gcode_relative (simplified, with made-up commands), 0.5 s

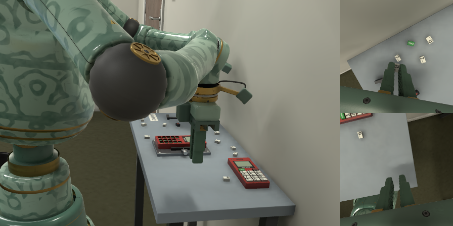R 359 -248 879, 0 0 -100, 1 -100 0, 12. L 503 190 841, 23 6 -97, -62 -76 -19, 9. Base. Camera 160 -924 1196, 19 93 -31, 98 -18 6

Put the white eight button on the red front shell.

T2 G91 G1 X-40.5 Y-46.5 Z5.5 A8.8 B13.6 C-55.5 S6.5
